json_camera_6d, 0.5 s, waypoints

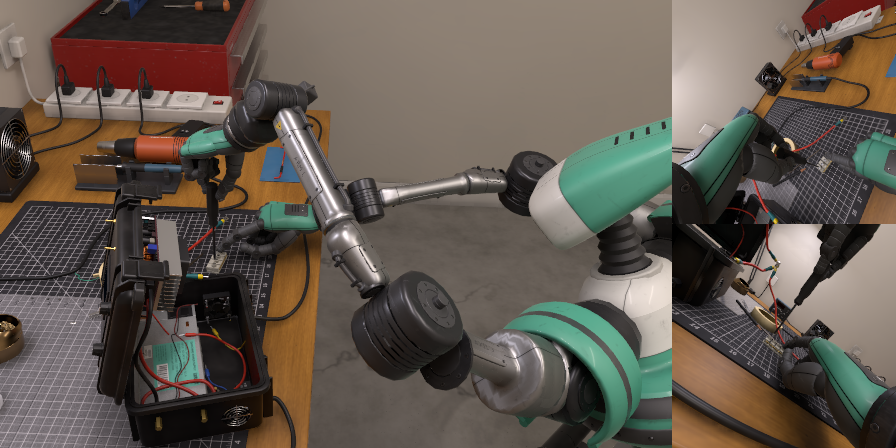R -144 60 1131, -55 70 45, -83 -44 -34, 0, tips 33 78 94, 29 109 121, 5 40 64, -10 37 59, -22 37 55. L -185 -51 986, -15 80 58, 83 42 -36, 2, tips 16 -37 124, 15 -63 125, 7 -45 63, -10 -42 56, -22 -42 51. Camera 685, 3 -83 -56
{"right": {"position": [-0.144, 0.060, 1.131], "rotation": [0.041, 0.566, -0.823, -0.831, -0.438, -0.342], "gripper": 0.000, "thumb": [0.033, 0.078, 0.094], "index": [0.029, 0.109, 0.121], "middle": [0.005, 0.040, 0.064], "ring": [-0.010, 0.037, 0.059], "little": [-0.022, 0.037, 0.055]}, "left": {"position": [-0.185, -0.051, 0.986], "rotation": [0.533, -0.429, 0.729, 0.833, 0.420, -0.361], "gripper": 0.002, "thumb": [0.016, -0.037, 0.124], "index": [0.015, -0.063, 0.125], "middle": [0.007, -0.045, 0.063], "ring": [-0.010, -0.042, 0.056], "little": [-0.022, -0.042, 0.051]}}

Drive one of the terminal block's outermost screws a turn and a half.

{"right": {"position": [-0.144, 0.063, 1.133], "rotation": [0.040, 0.568, -0.822, -0.837, -0.430, -0.338], "gripper": 0.000, "thumb": [0.032, 0.078, 0.094], "index": [0.028, 0.103, 0.124], "middle": [0.005, 0.040, 0.064], "ring": [-0.010, 0.037, 0.059], "little": [-0.022, 0.037, 0.055]}, "left": {"position": [-0.187, -0.052, 0.986], "rotation": [-0.279, -0.575, 0.769, 0.951, -0.054, 0.304], "gripper": 0.000, "thumb": [0.017, -0.055, 0.116], "index": [0.019, -0.043, 0.118], "middle": [0.007, -0.045, 0.064], "ring": [-0.010, -0.042, 0.056], "little": [-0.021, -0.041, 0.052]}}
